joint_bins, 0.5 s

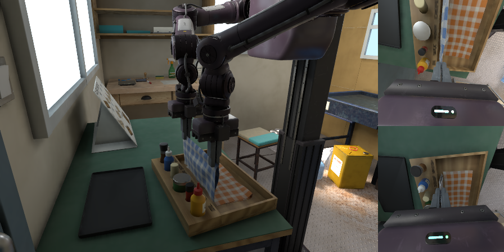R joints 83 -5 -108 73 -71 -2 72, 439 82 151, 1 0 -100, -99 -11 -1, 2. L joints 89 58 -116 108 -64 -9 54, 416 278 151, 0 0 -100, -99 -11 0, 2. Torso joints 931. Base. Camera 639 804 460, -26 -90 -35, -96 28 0

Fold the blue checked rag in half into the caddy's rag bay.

128 127 128 127 128 128 128 0 127 128 128 127 129 128 127 0 128 128 128 128
